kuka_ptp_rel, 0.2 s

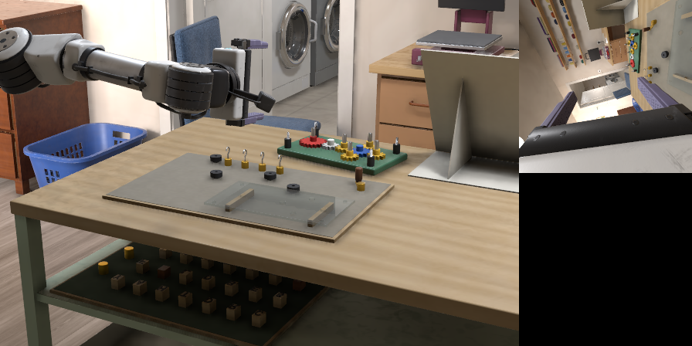R joints -58 107 118 39 -42 -99 -5, 645 638 276, -55 82 -15, 9 -12 -99, 110. Torso joints 607. Base. Camera 1912 -58 604, -83 46 -32, 48 87 -1

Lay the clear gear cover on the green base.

PTP_REL {A1 -0.96, A2 -2.43, A3 -0.26, A4 2.31, A5 1.21, A6 -0.24, A7 -3.20}
